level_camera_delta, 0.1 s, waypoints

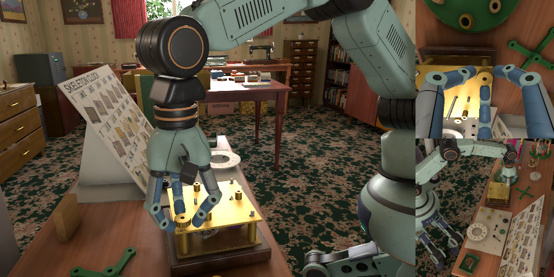R -45 264 391, 0 100 -1, -96 1 28, 30, tips 0 -23 146, 20 12 147, -20 12 146. Base. Camera 360, -1 33 94, 100 2 0

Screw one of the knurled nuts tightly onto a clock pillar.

R500500500500467500501t500500500i500500500m500500500 B500500500
